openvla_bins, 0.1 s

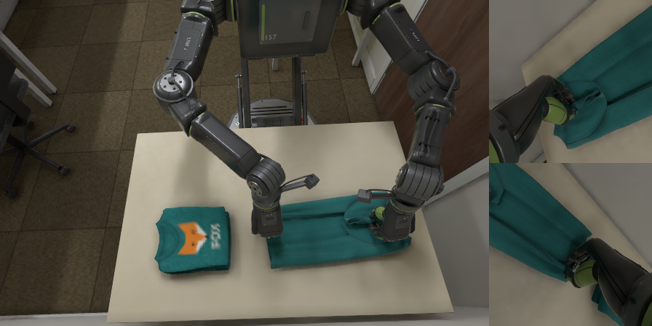R 72 150 757, 0 9 100, 13 99 -9, 8, tips 15 36 124, 21 59 126, 4 60 125, -12 57 121, -28 60 109. L 349 156 741, 0 8 100, -14 -99 8, 9, tips 15 -36 124, 21 -60 125, 4 -61 125, -12 -60 122, -28 -61 110. Base. Camera 780, -4 -44 -90

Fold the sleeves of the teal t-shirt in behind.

128 129 127 120 130 127 55 128 130 128 128 128 128 128 128 128 128 129 128 128 129 128 128 129 127 121 129 128 55 128 126 128 128 128 129 128 128 128 128 128 128 129 127 128 128 128 128
